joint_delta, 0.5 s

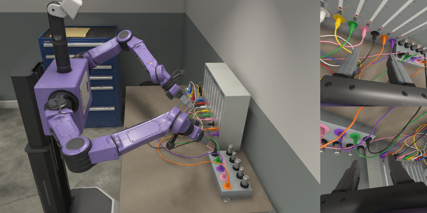R joints 89 71 99 94 -58 -65 -2, 623 -311 1022, 55 45 -70, -64 77 0, 60. L joints 119 14 65 92 -93 -57 -65, 625 -49 1029, 70 -25 -67, 0 -94 34, 60. Torso joints 700. Base. Camera 382 -1207 1684, 8 87 -50, 100 -8 2

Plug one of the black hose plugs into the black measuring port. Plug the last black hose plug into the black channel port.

R515533506534518475515500 L523525507554508476527500 B500500500
